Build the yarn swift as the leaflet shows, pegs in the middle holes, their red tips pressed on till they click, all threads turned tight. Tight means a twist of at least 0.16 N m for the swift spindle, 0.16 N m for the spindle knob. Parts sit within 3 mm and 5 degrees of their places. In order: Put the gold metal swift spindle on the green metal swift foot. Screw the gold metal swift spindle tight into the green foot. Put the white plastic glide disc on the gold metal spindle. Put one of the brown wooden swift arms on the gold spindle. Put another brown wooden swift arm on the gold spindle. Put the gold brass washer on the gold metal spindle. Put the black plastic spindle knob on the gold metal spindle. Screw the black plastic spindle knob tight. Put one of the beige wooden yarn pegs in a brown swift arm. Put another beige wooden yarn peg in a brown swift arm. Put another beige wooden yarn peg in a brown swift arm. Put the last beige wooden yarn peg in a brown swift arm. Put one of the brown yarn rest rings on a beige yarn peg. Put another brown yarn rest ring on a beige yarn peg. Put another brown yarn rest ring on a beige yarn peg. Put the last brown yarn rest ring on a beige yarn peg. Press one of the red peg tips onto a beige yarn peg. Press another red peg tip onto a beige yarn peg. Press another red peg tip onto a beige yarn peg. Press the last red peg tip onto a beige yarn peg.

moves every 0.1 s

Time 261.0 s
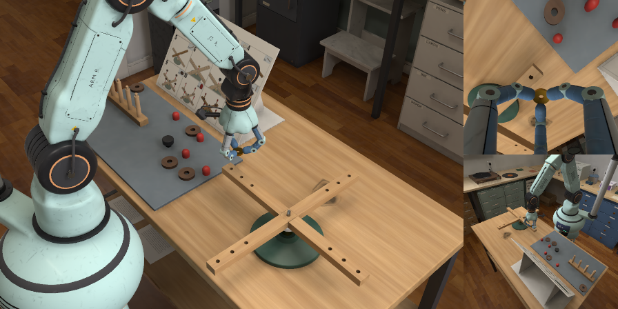C541 R506725515500600501555499583021t500481632i516509632m483509632e453600487

R535490447499490500500
R535491447498490500500
R535492447499490499500
R534496448499491499500
R532501451499492500500
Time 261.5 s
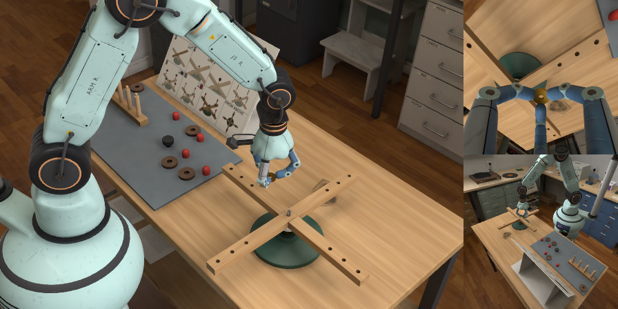C541 R524721486500600500539499592021t500481632i516509632m483509632e460601476

R526509461499494500500
R519515472499496499500
R511515484499497499500
R505511494
R501506499499499500500
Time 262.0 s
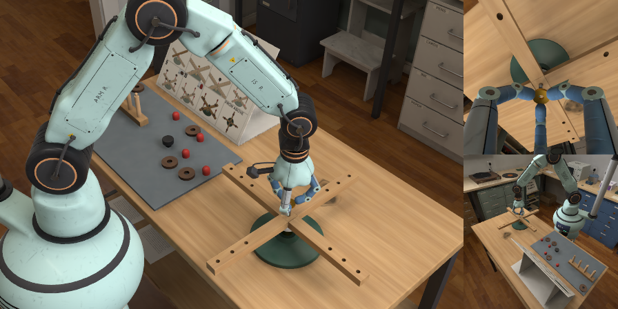C541 R533727473500600500532500595021t500481632i516509632m483509632e469606471

R500503500
hold
hold
hold
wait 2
R499505500
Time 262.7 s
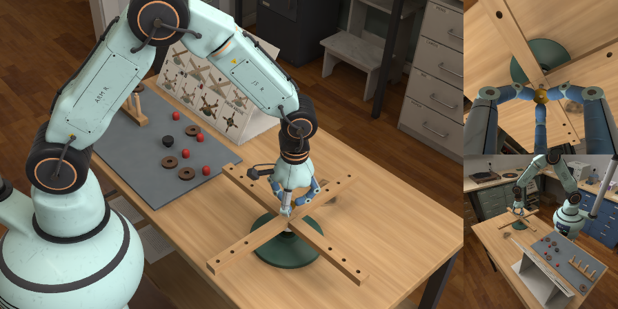C541 R533728473500600499531501595021t500481632i516509632m483509632e470606471

R499510499
R500510499
R500507500
R500504500
R500502500
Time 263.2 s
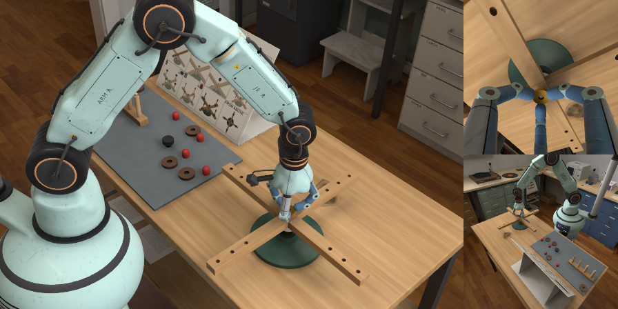C541 R533732473500600499531501595021t500481632i516509632m483509632e472608472

hold
hold
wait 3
R500502500
R501504500
R501505500
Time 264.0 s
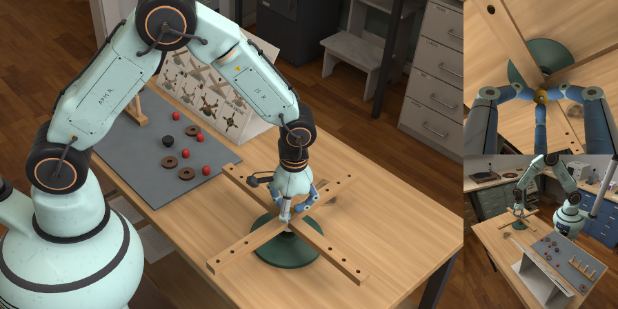C541 R533733473500600499531501595021t500482632i516509632m483509632e472609472

R500505500
R499504500
R500503500
R500502500
hold
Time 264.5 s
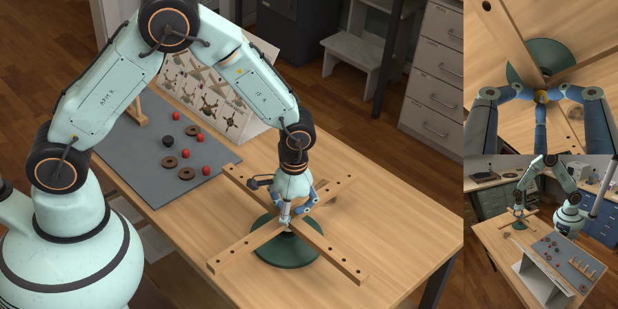C541 R533735473500600499531501595021t500482631i516509632m484509632e474609472

R500501500
hold
hold
Rm504498498
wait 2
Rt500501500i498500499m502499499
Rt500500499i499500500m501500500
